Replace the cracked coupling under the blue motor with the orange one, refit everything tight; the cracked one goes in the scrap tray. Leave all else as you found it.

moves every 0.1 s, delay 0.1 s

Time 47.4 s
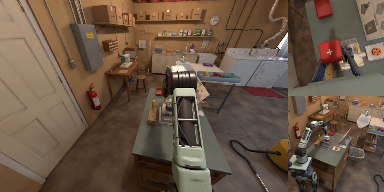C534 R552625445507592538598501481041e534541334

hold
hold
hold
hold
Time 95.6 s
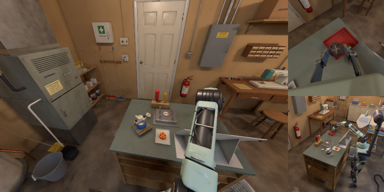C534 R653657423538582543581492442056e571564334

R511509500503502503500
hold
hold
hold
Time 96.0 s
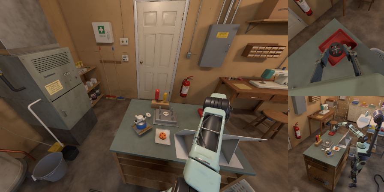C534 R659661423534582546580500439056e579571332

R500510500
R501519500
R501526499
R501527500
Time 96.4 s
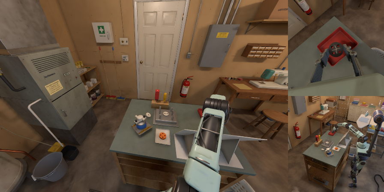C534 R659665423534582545580500440056e579573333

R501523500
R501518499
R500512499
R500509500
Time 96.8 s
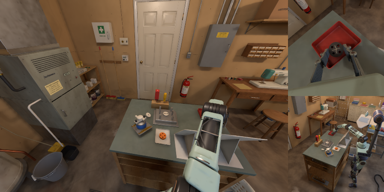C534 R659675423534582546580500440056e581580333

R500505500
hold
hold
R500502500500500500511
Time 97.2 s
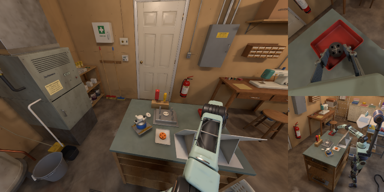C534 R660677423534582546580500440056e581582333

hold
hold
hold
hold
